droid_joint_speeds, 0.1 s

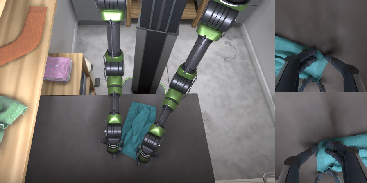R joints -12 14 72 -5 -50 -154, 589 -98 17, -7 18 -98, -99 14 10, 18, tips 0 -17 144, 12 20 146, -12 17 146. L joints -18 19 64 -5 -47 -155, 603 27 18, -8 -17 -98, 100 1 -9, 20, tips 0 19 144, 12 -19 146, -12 -18 145. Torso joints 721. Base. Camera 734 -39 1186, -42 -1 -91, -17 98 7

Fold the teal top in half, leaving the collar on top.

[0.00, 0.00, 0.00, 0.00, 0.00, 0.00, 0.80, 0.000, -0.013, 0.004, 0.000, 0.000, 0.000, 0.000, 0.000, 0.000, 0.00, 0.00, 0.00, 0.00, 0.00, 0.00, 0.88, 0.000, -0.036, -0.017, 0.000, 0.027, -0.008, 0.000, 0.044, -0.009, 0.000, 0.000, 0.000, 0.00]
